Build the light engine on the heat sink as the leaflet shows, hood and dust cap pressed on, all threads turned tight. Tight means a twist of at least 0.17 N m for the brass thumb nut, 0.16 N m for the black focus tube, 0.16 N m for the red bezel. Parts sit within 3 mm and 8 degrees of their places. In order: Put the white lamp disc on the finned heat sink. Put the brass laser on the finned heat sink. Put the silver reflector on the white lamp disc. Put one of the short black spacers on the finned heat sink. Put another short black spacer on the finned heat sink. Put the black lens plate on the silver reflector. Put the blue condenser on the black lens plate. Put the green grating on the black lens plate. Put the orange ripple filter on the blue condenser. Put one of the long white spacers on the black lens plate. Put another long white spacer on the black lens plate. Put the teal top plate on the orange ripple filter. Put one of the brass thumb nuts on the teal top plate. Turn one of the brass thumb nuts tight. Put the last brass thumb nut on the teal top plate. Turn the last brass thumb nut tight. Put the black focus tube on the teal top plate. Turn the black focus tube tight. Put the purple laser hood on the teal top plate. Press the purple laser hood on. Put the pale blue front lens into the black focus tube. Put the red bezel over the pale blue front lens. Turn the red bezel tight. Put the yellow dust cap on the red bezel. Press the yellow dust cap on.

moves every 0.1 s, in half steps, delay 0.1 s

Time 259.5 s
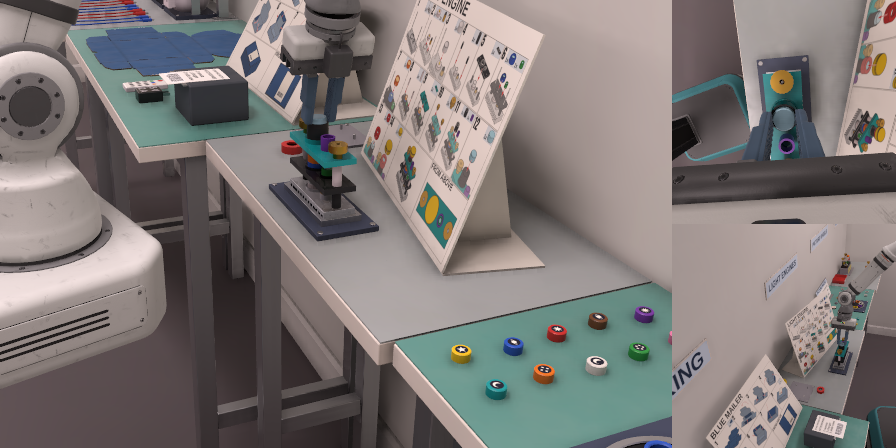C525 R499587521489597523591501540023e451464470

R500486500
hold
R499496498
hold
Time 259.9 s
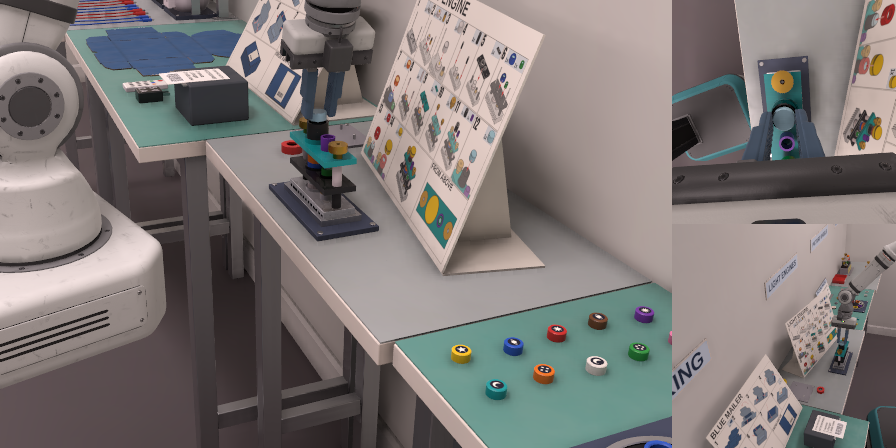C525 R499585521489597523591501540023e450464469

hold
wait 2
R500502500
R501504502
R499506503
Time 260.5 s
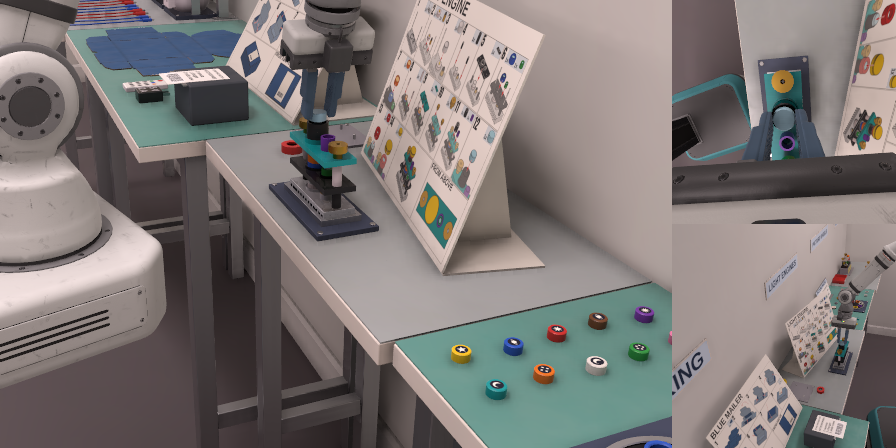C525 R499586521489597523591501540023e450464469

R498508501
R499510498
R500500500
hold
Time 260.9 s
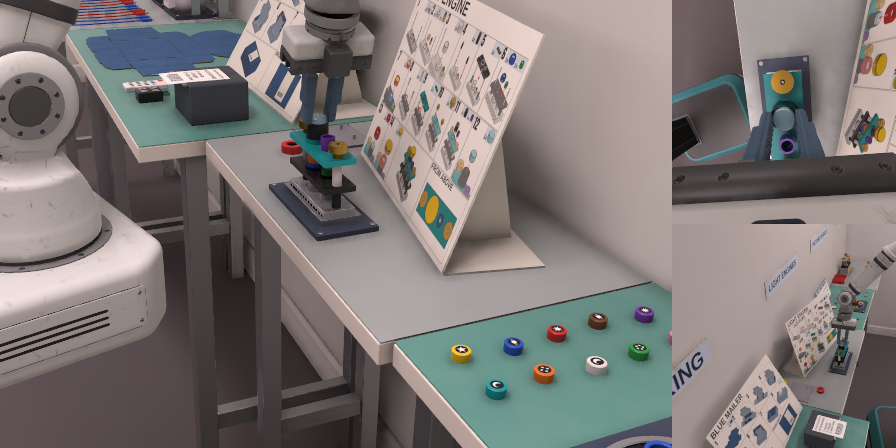C525 R499587521489597523591501540023e451464470

hold
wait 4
R500502500
R500506500
R500508500
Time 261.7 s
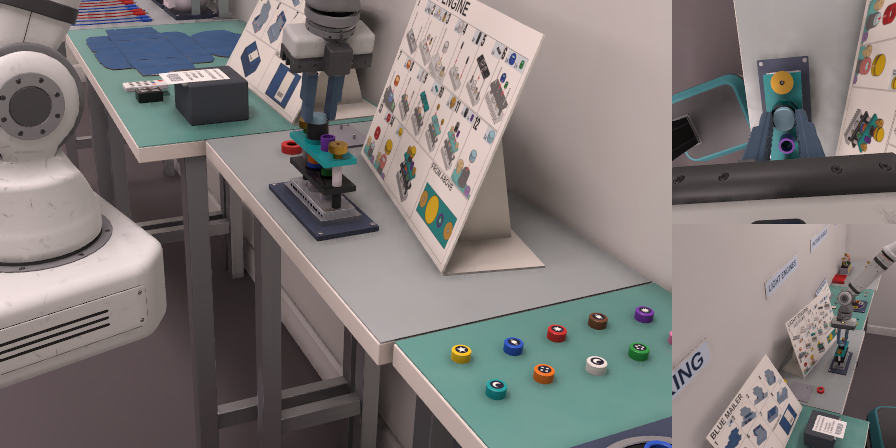C525 R499587521489597523591501540023e451464470

R500506500
R500500500
hold
hold
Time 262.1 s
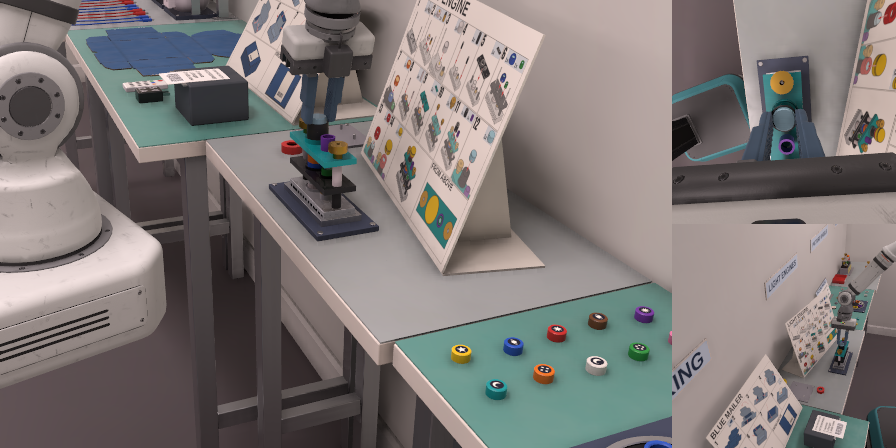C525 R499587521489597523591501540023e451464470

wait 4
R500492500
R499486498
R499488498
hold
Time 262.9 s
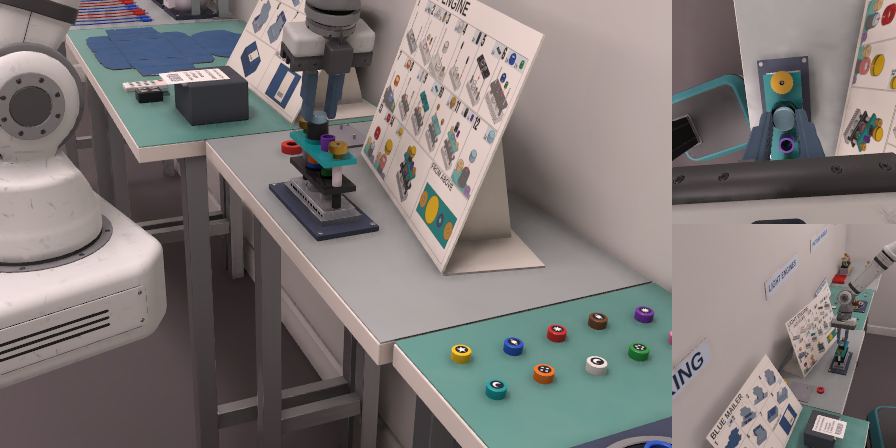C525 R499586521489597523592501540023e450464469

hold
hold
R500500500
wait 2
R500502500497500499500
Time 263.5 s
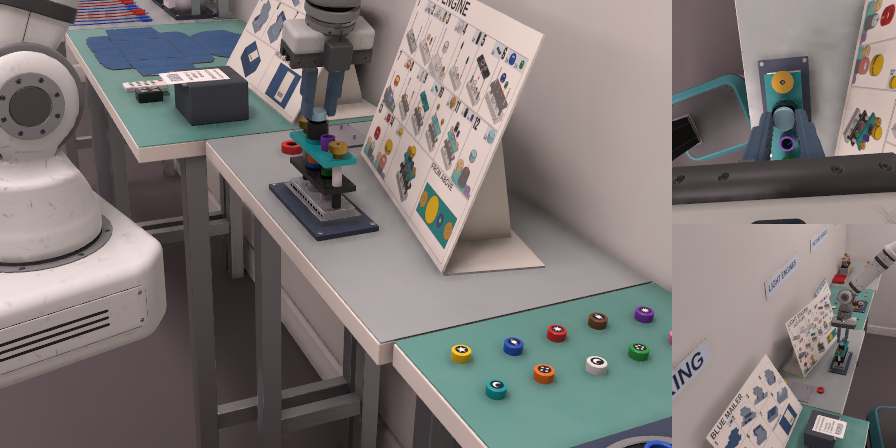C525 R499585521489597523591501540023e450464469

R500506500496500498500
R500508500
R500510500
R500510500
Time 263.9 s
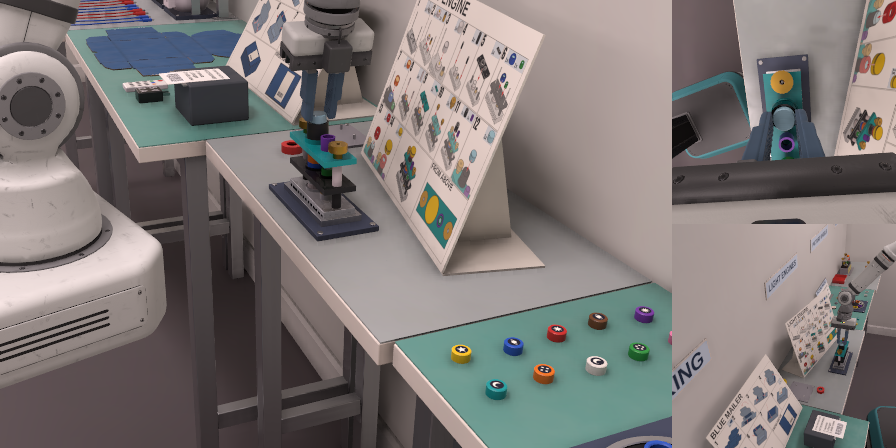C525 R499587521490597521591501540023e451464470

R500508500
R500500500
hold
hold
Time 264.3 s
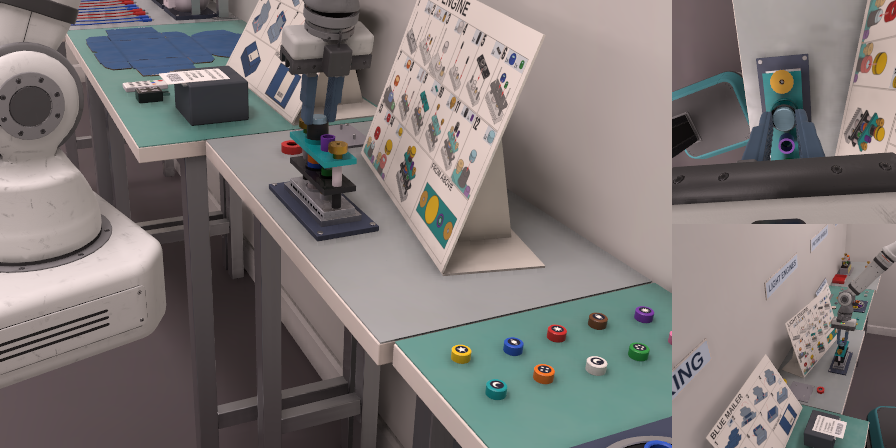C525 R499587521490597521591501540023e451464470

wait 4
R500504500
R500506500
hold
R500500500
hold
hold
